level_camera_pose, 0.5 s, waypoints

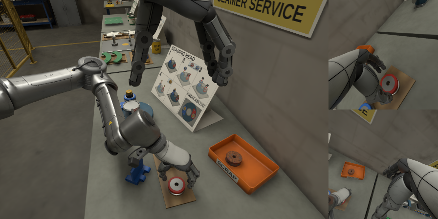R 14 124 255, 0 100 0, 100 0 8, 104, tips 9 -10 133, 25 112 135, 7 113 135, -11 113 131. L 28 539 337, 0 100 0, -99 0 17, 65, tips 12 -11 134, 26 -93 136, 7 -91 136, -11 -44 71. Camera 1457, -1 60 80, 100 2 0
R504531314500600500600500508104t500500500i500500500m500500500r500500500 L507635334500600500401500517065t500500500i500500500m500500500r500500500

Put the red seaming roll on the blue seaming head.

L507641334500600500401500517064i500502500m500501500r500500501
